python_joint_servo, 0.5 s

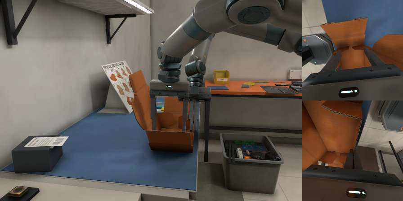R joints 111 16 -135 105 -48 16 -39, 567 55 55, 1 58 -82, -100 1 0, 3. L joints 108 27 -121 93 -75 66 -31, 651 153 88, 2 0 -100, 100 0 2, 92. Torso joints 646. Base. Camera 563 947 374, 18 -96 -23, -98 -18 -2
right.servo_j([1.933, 0.276, -2.361, 1.835, -0.835, 0.274, -0.686])
right.gripper.move(0.003)
left.servo_j([1.893, 0.464, -2.117, 1.622, -1.302, 1.156, -0.541])
left.gripper.move(0.092)
torso.move(0.646)
base.move(0.000, 0.000, 0.000)

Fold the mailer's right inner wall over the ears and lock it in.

right.servo_j([1.968, 0.321, -2.340, 1.855, -0.824, 0.327, -0.695])
right.gripper.move(0.030)
left.servo_j([1.868, 0.465, -2.133, 1.640, -1.313, 1.138, -0.527])
left.gripper.move(0.068)
torso.move(0.645)
